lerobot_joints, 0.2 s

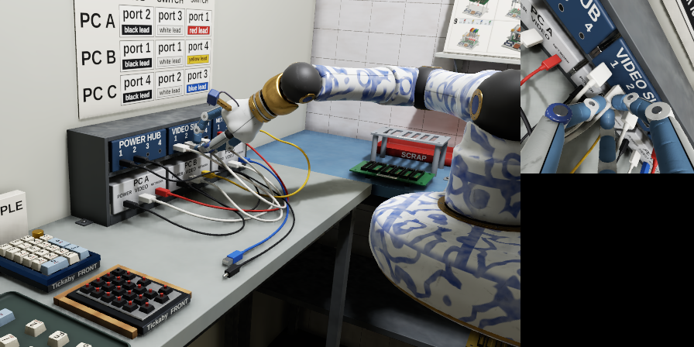R joints 61 93 91 129 -140 67 138, 612 41 118, 80 13 -59, 35 -90 28, 7, tips 0 -11 147, 12 7 146, -9 5 147. Torso joints 512. Base. Camera -35 862 383, 50 -82 -29, -84 -54 6
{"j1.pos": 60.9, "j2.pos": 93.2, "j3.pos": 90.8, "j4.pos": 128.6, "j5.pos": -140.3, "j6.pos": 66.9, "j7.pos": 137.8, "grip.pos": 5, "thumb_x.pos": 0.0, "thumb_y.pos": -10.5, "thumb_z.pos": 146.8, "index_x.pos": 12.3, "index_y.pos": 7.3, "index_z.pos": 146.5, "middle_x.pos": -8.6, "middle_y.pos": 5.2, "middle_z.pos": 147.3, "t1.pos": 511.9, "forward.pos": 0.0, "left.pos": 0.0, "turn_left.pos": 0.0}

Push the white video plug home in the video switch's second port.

{"j1.pos": 60.3, "j2.pos": 93.1, "j3.pos": 91.0, "j4.pos": 127.5, "j5.pos": -139.9, "j6.pos": 66.5, "j7.pos": 137.5, "grip.pos": 0, "thumb_x.pos": 0.0, "thumb_y.pos": -4.5, "thumb_z.pos": 144.8, "index_x.pos": 6.8, "index_y.pos": 3.6, "index_z.pos": 143.6, "middle_x.pos": -0.6, "middle_y.pos": 0.2, "middle_z.pos": 143.3, "t1.pos": 511.9, "forward.pos": 0.1, "left.pos": 0.0, "turn_left.pos": 0.0}
